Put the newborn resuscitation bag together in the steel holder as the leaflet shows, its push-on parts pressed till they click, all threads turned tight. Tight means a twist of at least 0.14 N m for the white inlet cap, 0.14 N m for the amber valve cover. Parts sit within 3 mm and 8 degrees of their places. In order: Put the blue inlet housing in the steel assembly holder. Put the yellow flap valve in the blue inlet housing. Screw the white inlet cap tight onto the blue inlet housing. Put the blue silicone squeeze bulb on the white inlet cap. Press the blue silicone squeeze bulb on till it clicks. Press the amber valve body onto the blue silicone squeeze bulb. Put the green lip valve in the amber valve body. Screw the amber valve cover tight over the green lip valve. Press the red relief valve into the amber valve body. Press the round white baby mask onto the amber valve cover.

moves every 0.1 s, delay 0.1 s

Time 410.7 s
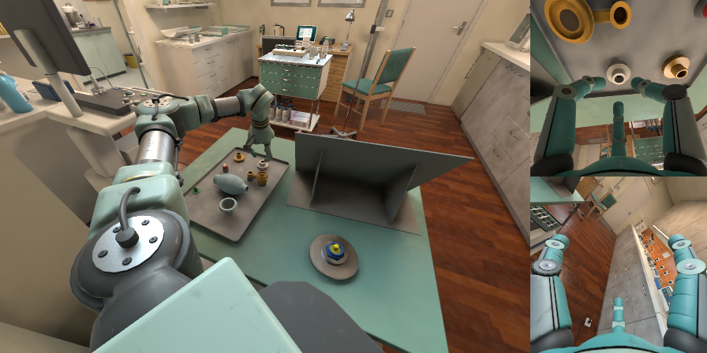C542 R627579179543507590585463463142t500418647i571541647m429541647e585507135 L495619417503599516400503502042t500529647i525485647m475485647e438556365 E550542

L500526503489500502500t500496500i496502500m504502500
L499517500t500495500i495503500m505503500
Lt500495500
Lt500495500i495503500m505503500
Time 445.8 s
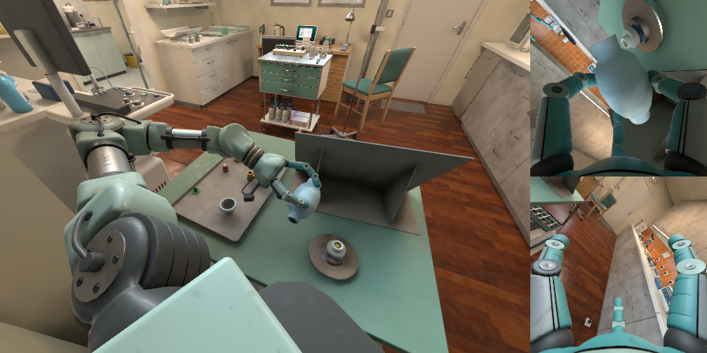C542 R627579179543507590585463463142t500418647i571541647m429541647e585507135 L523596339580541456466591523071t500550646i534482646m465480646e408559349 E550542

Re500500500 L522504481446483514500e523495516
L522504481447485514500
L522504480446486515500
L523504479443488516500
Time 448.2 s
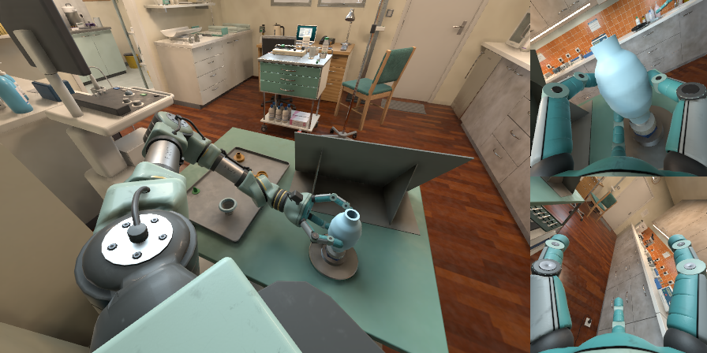C542 R627579179543507590585463463142t500418647i571541647m429541647e585507135 L544606323585500447447491415071t500550646i534482646m465480646e437565364 E550542

L499505500
hold
hold
hold
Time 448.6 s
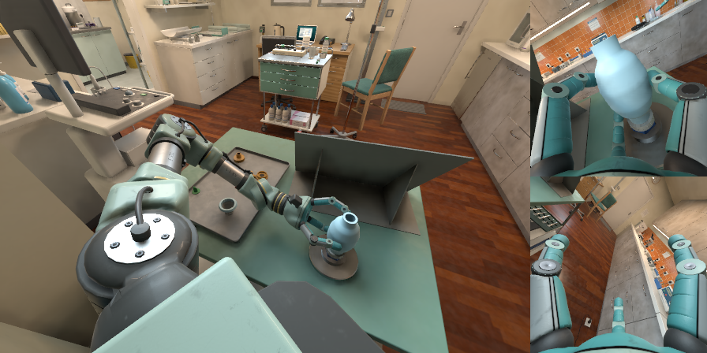C542 R627579179543507590585463463142t500418647i571541647m429541647e585507135 L544609323585500447448491415071t500550646i534482646m465480646e438567364 E550542

Lt500489499i498505500m505507499
Lt500501500i499500500m500500501
Lt500502500i501499500m499499500
Lt500503500i503499500m497499500
Lt500503500i504499500m496499500
Lt500506500i510495500m490495500
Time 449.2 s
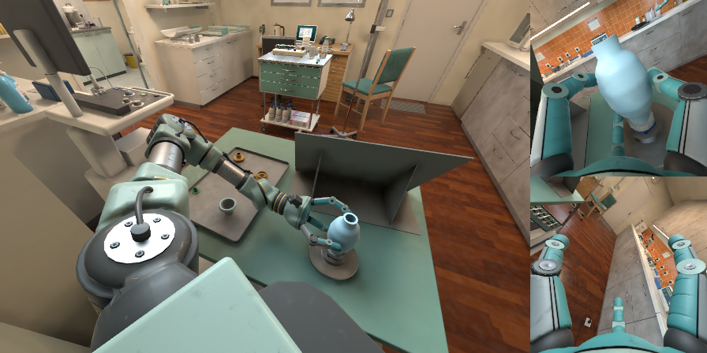C542 R627579179543507590585463463142t500418647i571541647m429541647e585507135 L544609323585500447448491415075t500553646i535480646m464478646e438567364 E550542

Lt500504500i510494500
Lt500501500
Lt500497500i504496500
hold
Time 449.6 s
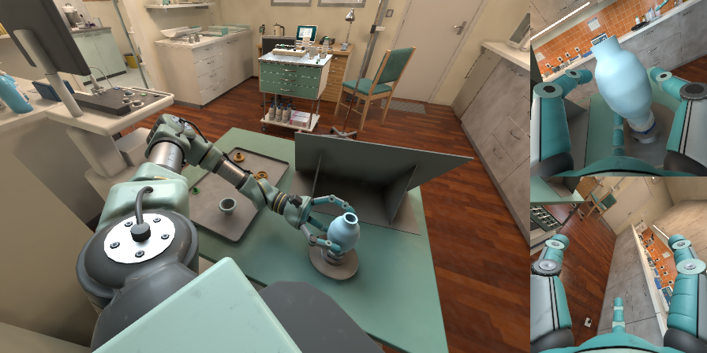C542 R627579179543507590585463463142t500418647i571541647m429541647e585507135 L544609323585500447448491415091t500558646i545475646m455474646e438567364 E550542

L492499504
L479499511
L468496518506500500500t500491500i492505500m508505500
L462490520515500500500t500487500i489506500m511506500
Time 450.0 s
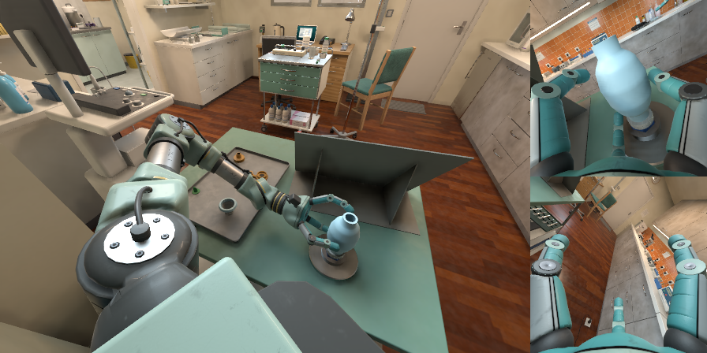C542 R627579179543507590585463463142t500418647i571541647m429541647e585507135 L542609324585500447447491415092t500555646i546473646m454473646e436566364 E550542

L468483516528502499500t500488500i489506500m511506500
L479476508539505500500t500488500i490506500m510506500
L490473502544507500500t500488500i490506500m510506500
L497473499544508500500t500498500i497502500m503502500
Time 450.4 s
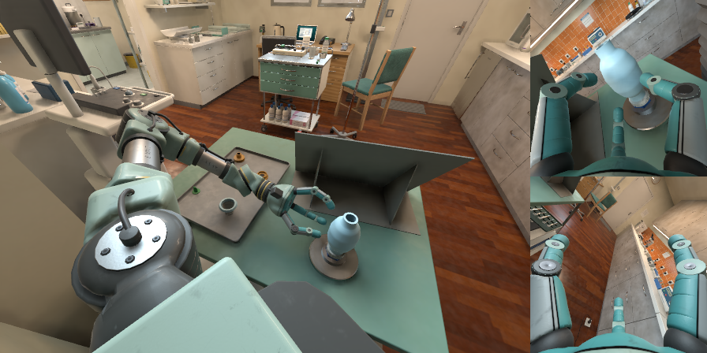C542 R627579179543507590585463463142t500418647i571541647m429541647e585507135 L532605329584512447446511417066t500541647i535479646m465479646e423560359 E550542

L499475499541509500500t500491498i488507497m512507497
L500476499538511500500t500496500i497502500m503502500
L499475498539514501500t500491498i491505498m509505498
L499473497542518502500t500500501i501499502m498499502
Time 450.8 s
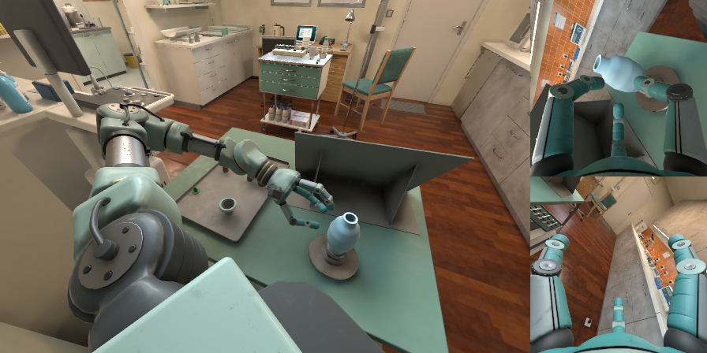C542 R627579179543507590585463463142t500418647i571541647m429541647e585507135 L531598329579536450439547436044t500531646i525485645m475485645e417555356 E550542

L499471497545522503500t500495499i493504499m507504499
L500470497548526504500t500502501i503498501m497498501
L503472496548530505500i503499501
L506475495547534506500
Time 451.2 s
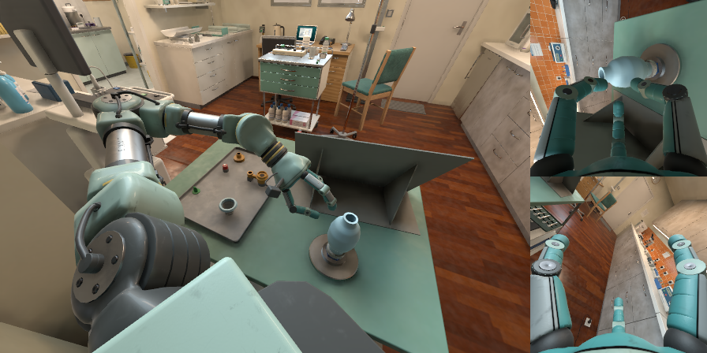C542 R627579179543507590585463463142t500418647i571541647m429541647e585507135 L531590328568559456428566479037t500528646i522487645m478487646e421549357 E550542

L510482492544538508500
L514489490541540510500
L518494488538543512500
L520498487535545514500
